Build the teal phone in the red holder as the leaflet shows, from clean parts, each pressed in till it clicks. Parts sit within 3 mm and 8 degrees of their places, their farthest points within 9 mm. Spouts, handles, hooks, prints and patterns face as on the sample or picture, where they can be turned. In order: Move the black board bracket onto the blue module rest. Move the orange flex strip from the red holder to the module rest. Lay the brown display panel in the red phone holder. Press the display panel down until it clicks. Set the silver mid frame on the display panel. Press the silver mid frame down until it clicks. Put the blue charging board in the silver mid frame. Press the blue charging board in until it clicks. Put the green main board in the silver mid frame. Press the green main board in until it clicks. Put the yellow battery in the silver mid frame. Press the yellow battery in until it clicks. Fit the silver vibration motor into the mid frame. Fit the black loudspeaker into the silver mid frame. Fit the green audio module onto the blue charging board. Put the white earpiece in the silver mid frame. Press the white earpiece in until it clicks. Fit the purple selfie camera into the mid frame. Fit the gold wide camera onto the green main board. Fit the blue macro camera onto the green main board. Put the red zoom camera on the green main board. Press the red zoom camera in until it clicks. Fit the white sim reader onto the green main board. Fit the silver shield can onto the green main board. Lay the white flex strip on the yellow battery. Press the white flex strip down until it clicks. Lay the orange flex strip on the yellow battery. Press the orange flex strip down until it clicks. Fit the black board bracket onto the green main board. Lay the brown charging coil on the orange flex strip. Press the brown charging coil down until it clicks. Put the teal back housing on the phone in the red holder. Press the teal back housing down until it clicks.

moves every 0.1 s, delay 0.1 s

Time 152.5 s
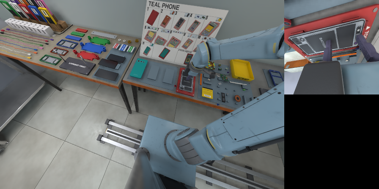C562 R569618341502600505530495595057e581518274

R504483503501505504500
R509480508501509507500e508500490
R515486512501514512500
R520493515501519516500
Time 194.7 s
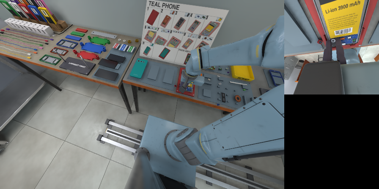C562 R557618326500600500596500470011e562513265

hold
hold
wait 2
R501493500
R503486499500501499511
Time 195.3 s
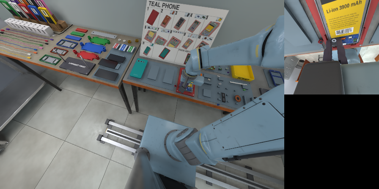C562 R556618326499600500596501470012e561513265

R513484497500504499500
R525487496500508500500
R541491494500512500500
R552494492500516500500
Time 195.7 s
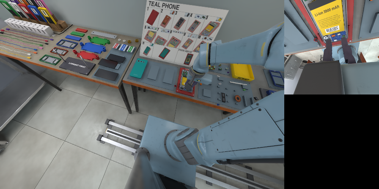C562 R564611325500600500593500462023e556512261

R560497491500518500500
R562499490500519500500
R563500490500520500500
R563501490500520499500
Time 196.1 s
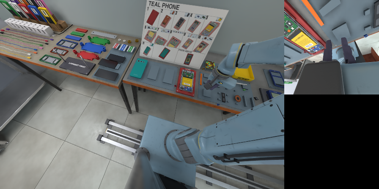C562 R590610321499600500579501438023e561512260

R563501490500520499500
R563501490499520500500e538508502
R562501490499519500500e539509501
R563501490500520499500e538511502
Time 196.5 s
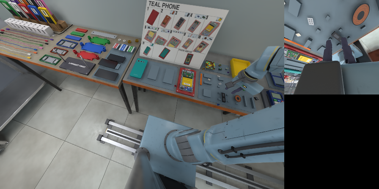C562 R618610317499600500556500417023e576515262

R563502491500520499500
R562503491500519500500
R557504491500517500500
R549504492500515499500
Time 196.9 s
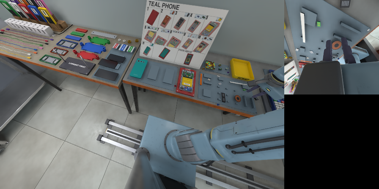C562 R646611313499600500530500405023e593521263

R536506495500512499500
R523507497500508499500
R511505498
hold
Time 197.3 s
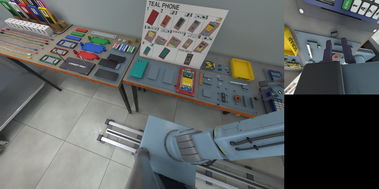C562 R660614311500600500515500401023e603526265

hold
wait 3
R499500501
hold
hold
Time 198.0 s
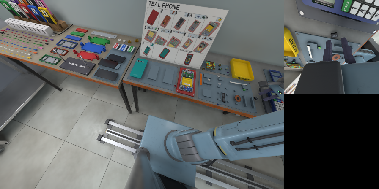C562 R660614311500600500515500401023e604526265

hold
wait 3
R500505501
R499510501
R499511501500500501500
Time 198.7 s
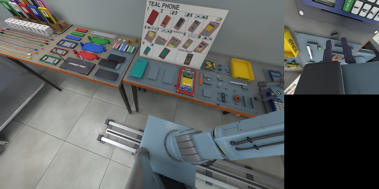C562 R660615312500600500515500401023e604527266

R500508501
R500508501e506503498
R500507500
R500506500
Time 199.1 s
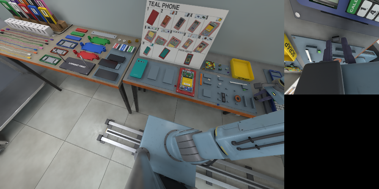C562 R660619312499600500515500401023e606528266

R500504500
hold
hold
R500501499500500500477
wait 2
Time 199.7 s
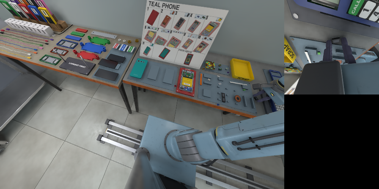C562 R660621312499600500515500401023e607528266

hold
hold
hold
hold
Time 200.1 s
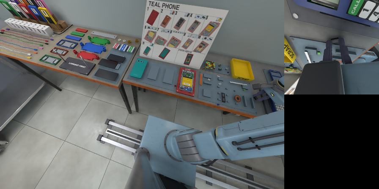C562 R660621312499600500515500401017e607528266

hold
R500494500
R498487500
R488481502500496500500
R475479504500492500500
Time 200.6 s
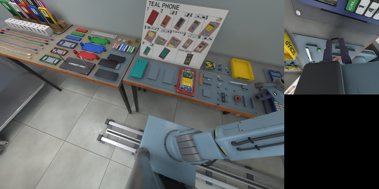C562 R659617312499600500515500401017e605527265

R459483505500488500500
R448490507500484500500
R441495508500482500500
R437498509500481501500
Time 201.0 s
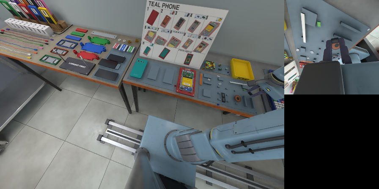C562 R640611314500600500535500406017e592520263

R435499509500480501500
R437500508500480500500
R436500508500480500500
R437500509500480501500
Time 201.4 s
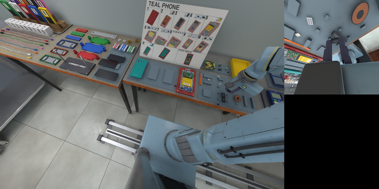C562 R611610318500600500562500421017e575515262

R436500509500480501500
R437501509500481500500
R436502509500480500500
R437502509500480501500
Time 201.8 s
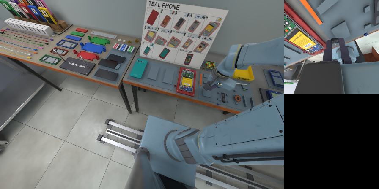C562 R583611321500600500582499443017e560512260

R442502508500482501500
R450504507501485501500
R463506505501489501500
R477506504500493501500
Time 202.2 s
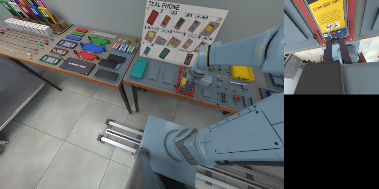C562 R559612324500600500594500466017e554512259

R489504503
hold
R501500500500500500500
hold
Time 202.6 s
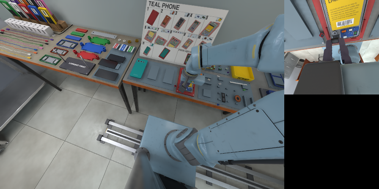C562 R555614325499600500596501470017e555512261

hold
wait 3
R500503500
R500506499
R501506499
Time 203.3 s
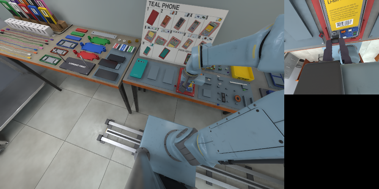C562 R555614325499600500596501471017e555512261

R501505499500500499500
hold
hold
hold
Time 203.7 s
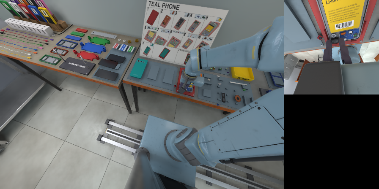C562 R555616324500600500596500470017e557512262

R500501500
R500502499
R500504499
R499505500
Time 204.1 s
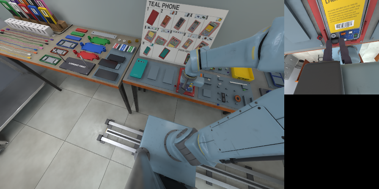C562 R555617324500600500596500470017e557512263

Re507501502
hold
hold
hold
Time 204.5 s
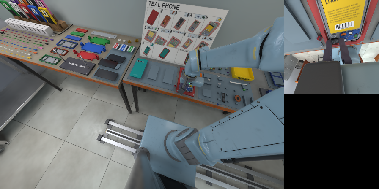C562 R555617324501600500596499470017e558513263

R499502500500500501510
R499501500500500501505
R499500500
hold
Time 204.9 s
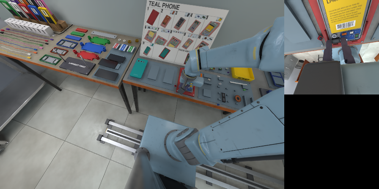C562 R555617324500600500596500470022e558512263

hold
hold
hold
R499494500
R501487500500501500493
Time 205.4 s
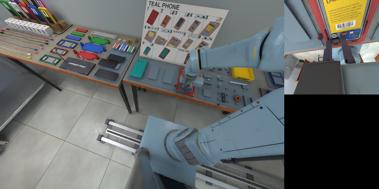C562 R555617324500600499596500470023e558512263

R509485500500508500500
R519488500500516500500
R529492499500525500500
R538496498500532500500
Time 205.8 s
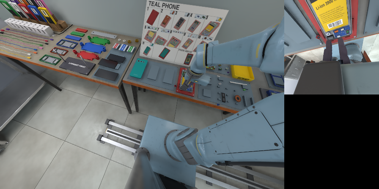C562 R560611324500600500589500454015e553512259

R543499498500537500500
R546499498500539500500
R547499498500539500500
R546500497500540500500
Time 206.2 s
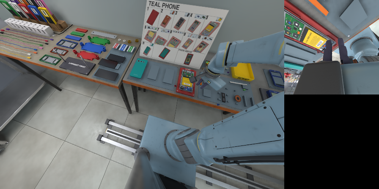C562 R580610323499600500550500414015e558512260

R545500498500540499500
R547501498499540499500
R546501498500539500500
R546500498500539500500e527505504
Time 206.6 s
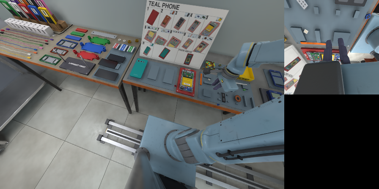C562 R600610323500600500491500400015e568513262

R545500498500539500500e527506504
R547501498500540499500e526507505
R546501497500540499500
R545501497500539500500
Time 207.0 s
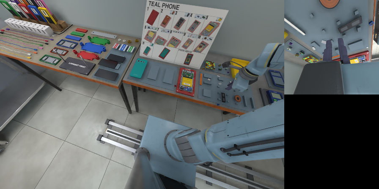C562 R620610322500600500436500423015e580516265

R546502498500539500500
R546503499500539499500
R541503498500536499500
R535504498500531500500
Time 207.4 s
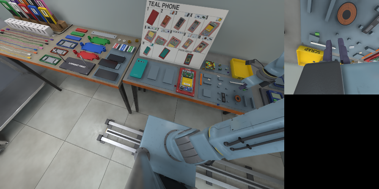C562 R641611321500600499404500472015e590521269

R526506499500522500500
R518508499500514499500e513507502
R508504499501507499500
R502501500
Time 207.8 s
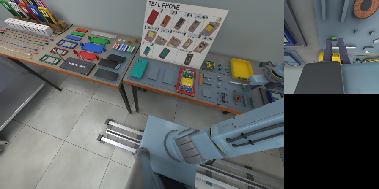C562 R651614321500600499400500502015e598525272

R499500501500500500500
hold
hold
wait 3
R500504500
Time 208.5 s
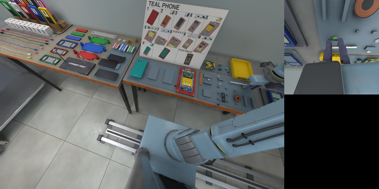C562 R651614321500600500400500503015e598525272

R499509501
R499510501500499500500
R500508500
R500507500
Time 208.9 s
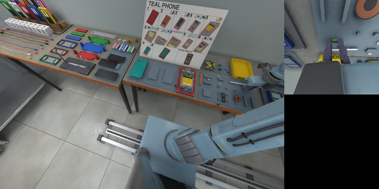C562 R651617321500600500400500502015e599526272

R500506500
R500505500
R500504500
R500502500
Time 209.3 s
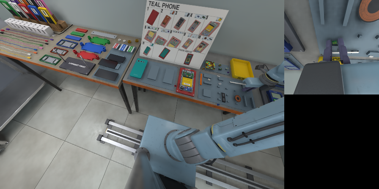C562 R651619321500600500400500502015e600526273

hold
hold
hold
R500500500500500500484
hold
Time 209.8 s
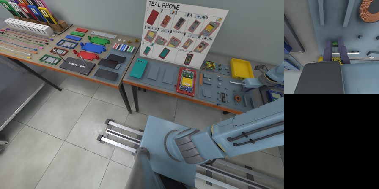C562 R651620321500600500400500502015e601526273

hold
hold
hold
hold
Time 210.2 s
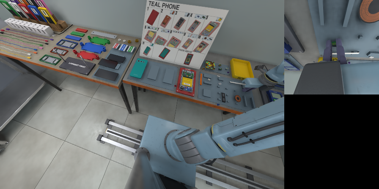C562 R651620321500600500400500502011e601526273

R500493500
R498486500500499500500
R489481500500495500500
R478480500500490500500
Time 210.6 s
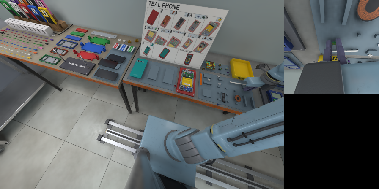C562 R650617321500600500400500502011e599525273

R464485501500484500500
R454492501500478501500
R447496501500475501500
R445498501500475500500
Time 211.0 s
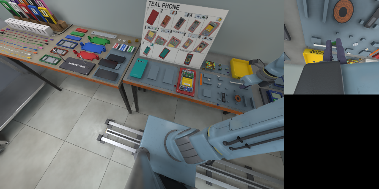C562 R636611321500600500403500478011e588520269

R444500502500474500500
R443500501500474500500
R444500501500474500500
R445501501500474501500
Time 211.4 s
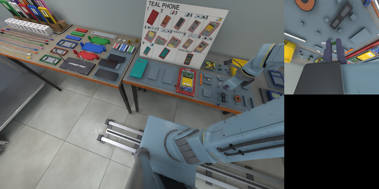C562 R611610321501600500419501442011e573515265

R445502501500474501500
R444502501500474500500
R448503501500477500500
R457504501500480501500
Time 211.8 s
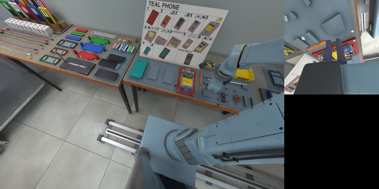C562 R586611322501600501448501414011e560512261

R469506501500485501500
R479507501500491500500
R490504501500496500500
R497501500
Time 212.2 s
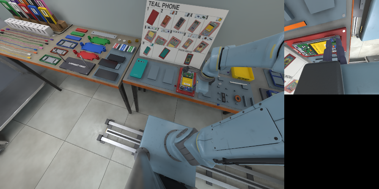C562 R571614322500600501469501405011e556512259

hold
hold
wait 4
R500504500499499500500
R500507499
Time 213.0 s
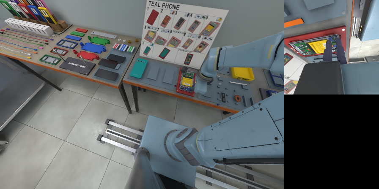C562 R571614322500600501470500405011e556512260

R500507499
R500505499
hold
hold
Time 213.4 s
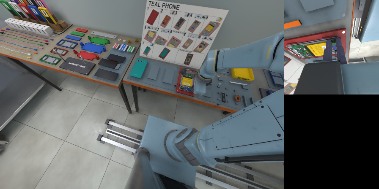C562 R571617321500600500471500404011e558512261

hold
R500501500
R499502501
R500504500
R500505500
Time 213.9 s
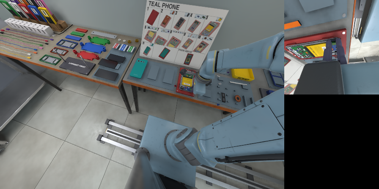C562 R571617321500600500471500404011e558512262

hold
hold
R500506499
R500508499
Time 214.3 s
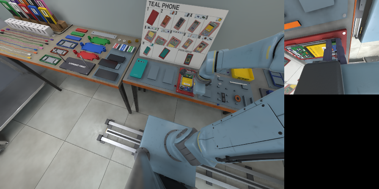C562 R571617322500600500471500404011e559512262

hold
hold
R500504500500500500510
R500501500500500500505
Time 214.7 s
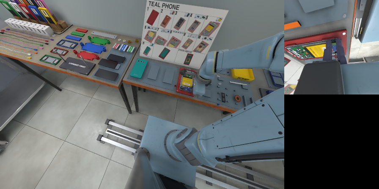C562 R571618322500600500471500404011e559512262

R500501501
R500500501
hold
hold
